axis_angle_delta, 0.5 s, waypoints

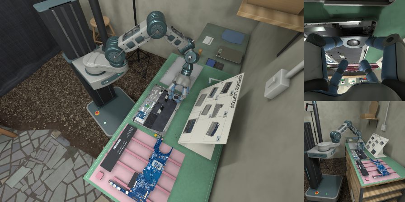R 561 252 46, 20 -55 -81, 83 -34 44, 64, tips 0 -47 157, 47 0 157, 0 36 156, -36 0 156. Base. Camera 807 -197 797, -37 36 -85, 68 74 2

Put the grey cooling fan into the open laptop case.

position: 0.0 0.0 -0.1; rotation: 0.99 -0.06 0.11 0.2; gripper: 6.2; thumb: 0.0 0.0 0.0; index: -0.1 0.0 0.0; middle: 0.0 0.0 0.0; ring: 0.0 0.0 0.0
